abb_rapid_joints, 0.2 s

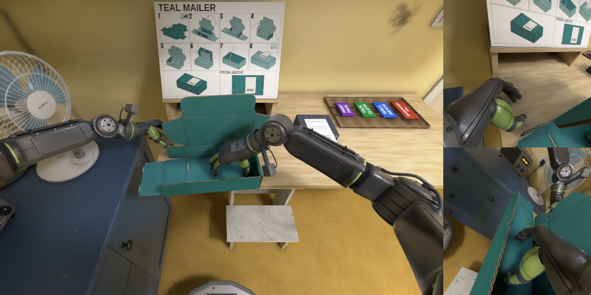R joints 54 30 -63 95 76 -63 -35, 465 -27 877, 9 1 -100, 8 100 1, 80, tips 15 -1 124, 23 93 126, 7 94 125, -10 41 66, -22 39 60. L joints 76 50 -99 79 120 -24 19, 581 176 895, -11 -69 -71, -99 5 11, 35, tips 15 -22 124, 23 -72 125, 6 -72 125, -10 -40 66, -22 -39 60. Torso joints 443. Base. Head 0 49. Camera 101 1 1409, 66 0 -75, 0 -100 0
T_ROB_R: MoveAbsJ [53.6,30.2,-63.1,95.2,75.7,-63.5,-34.6], vmax, fine, tool0;
T_ROB_R: g_MoveTo 80.2;
T_ROB_R: Set_thumb [15.1,-1.5,124.3];
T_ROB_R: Set_index [23.5,93.4,126.0];
T_ROB_R: Set_middle [6.7,94.1,125.5];
T_ROB_R: Set_ring [-9.7,40.6,65.9];
T_ROB_R: Set_little [-21.7,39.2,59.8];
T_ROB_L: MoveAbsJ [75.5,49.6,-98.6,78.7,119.9,-23.9,18.9], vmax, fine, tool0;
T_ROB_L: g_MoveTo 35.1;
T_ROB_L: Set_thumb [15.1,-21.7,124.5];
T_ROB_L: Set_index [23.3,-71.7,125.5];
T_ROB_L: Set_middle [6.0,-72.0,125.3];
T_ROB_L: Set_ring [-10.0,-40.3,65.9];
T_ROB_L: Set_little [-21.6,-39.0,59.6];
Set_torso [442.8];
Set_base [0.0,0.0,0.0];
Set_head [0.1,48.7];

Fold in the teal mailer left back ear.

T_ROB_R: MoveAbsJ [53.4,30.1,-63.4,94.8,75.3,-63.3,-34.6], vmax, fine, tool0;
T_ROB_R: g_MoveTo 78.8;
T_ROB_R: Set_thumb [15.1,0.8,125.0];
T_ROB_R: Set_index [23.5,96.5,125.4];
T_ROB_R: Set_middle [6.9,94.1,125.5];
T_ROB_R: Set_ring [-9.7,40.6,66.0];
T_ROB_R: Set_little [-21.5,39.2,59.9];
T_ROB_L: MoveAbsJ [75.5,49.6,-98.6,78.6,120.0,-24.0,18.8], vmax, fine, tool0;
T_ROB_L: g_MoveTo 35.2;
T_ROB_L: Set_thumb [15.2,-21.3,124.5];
T_ROB_L: Set_index [23.3,-71.9,125.5];
T_ROB_L: Set_middle [5.9,-72.2,125.3];
T_ROB_L: Set_ring [-10.0,-39.9,65.9];
T_ROB_L: Set_little [-21.2,-39.1,59.9];
